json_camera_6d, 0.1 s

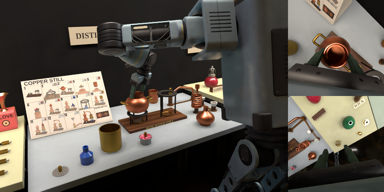R 614 -303 1268, 4 95 31, 99 -8 12, 50. L -38 -11 1129, -24 84 48, 57 -28 77, 72. Base. Camera 1257, -4 -95 -31
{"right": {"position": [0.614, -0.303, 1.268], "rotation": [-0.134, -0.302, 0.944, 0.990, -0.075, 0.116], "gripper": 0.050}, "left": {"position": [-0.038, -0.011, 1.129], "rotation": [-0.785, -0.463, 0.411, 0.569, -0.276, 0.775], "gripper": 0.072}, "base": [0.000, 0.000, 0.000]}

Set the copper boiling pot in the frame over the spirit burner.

{"right": {"position": [0.614, -0.303, 1.268], "rotation": [-0.134, -0.302, 0.944, 0.990, -0.075, 0.116], "gripper": 0.050}, "left": {"position": [-0.038, -0.006, 1.131], "rotation": [-0.785, -0.464, 0.411, 0.569, -0.276, 0.775], "gripper": 0.062}, "base": [0.000, 0.000, 0.000]}
